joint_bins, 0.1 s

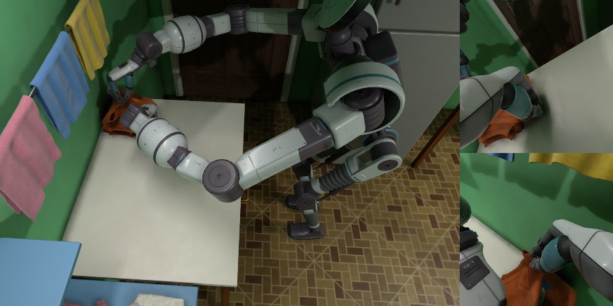R joints 97 34 -67 80 -116 44 -150, 943 -49 939, 11 36 -93, 92 31 23, 0, tips 21 45 154, 33 61 155, 6 63 153. L joints 96 27 -75 72 102 -59 -53, 820 -11 811, 0 -9 -100, -7 99 -9, 0, tips 20 -45 154, 28 -65 155, 6 -64 155. Torso joints 416. Base. Camera 459 951 1963, 1 -59 -81, -100 -4 1

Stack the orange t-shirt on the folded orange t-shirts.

128 128 128 128 128 128 128 0 128 128 128 128 128 128 128 128 128 127 129 130 129 131 128 125 0 128 128 128 128 128 128 128 128 128 128 128 128 128
